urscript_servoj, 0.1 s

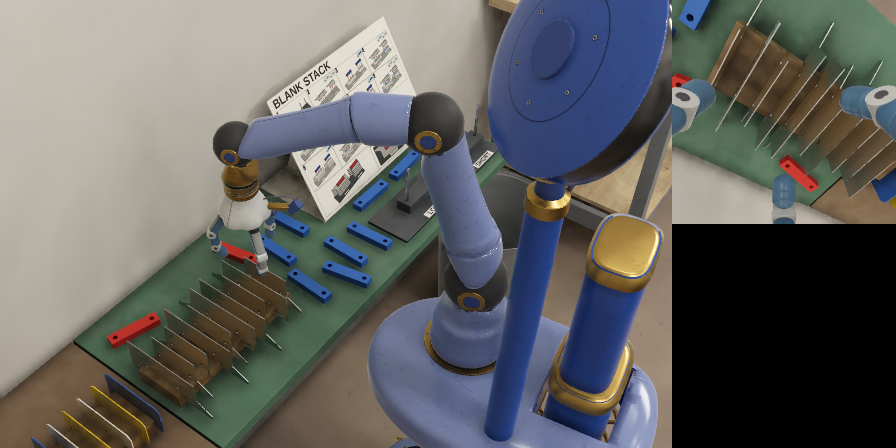R joints -13 11 4 101 -1 69 -67, 453 113 213, -1 -1 -100, 10 99 -1, 87, tips 0 -57 147, 42 24 147, -42 24 147. Torso joints 516. Base. Camera -226 1026 1379, 34 -63 -70, -88 -47 -1
servoj([-0.2301, 0.1884, 0.0613, 1.7623, -0.0168, 1.2076, -1.1721])
rq_move(99)
set_thumb([0.000, -0.057, 0.147])
set_index([0.042, 0.024, 0.147])
set_middle([-0.042, 0.024, 0.147])
set_torso([0.516])
set_base([0.000, 0.000, 0.0000])

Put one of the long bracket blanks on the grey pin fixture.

servoj([-0.2619, 0.3093, 0.0749, 1.7250, -0.0178, 1.1172, -1.1012])
rq_move(133)
set_thumb([0.000, -0.048, 0.147])
set_index([0.032, 0.018, 0.147])
set_middle([-0.032, 0.018, 0.147])
